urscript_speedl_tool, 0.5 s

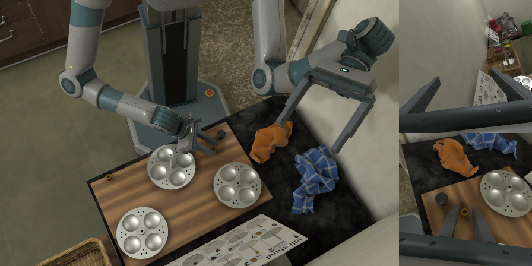R 106 1311 568, 66 75 -5, -7 0 -100, 32. L 267 756 368, -56 29 -77, -67 40 63, 128. Camera 1355, 4 90 43, 100 -4 0

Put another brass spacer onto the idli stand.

speedl(in_tool([-0.005, 0.001, 0.007, 0.00, 0.00, 0.00]), a=5) # right
rq_move(191) # right
speedl(in_tool([0.000, 0.000, 0.000, 0.00, 0.00, 0.00]), a=5) # left
rq_move(0) # left
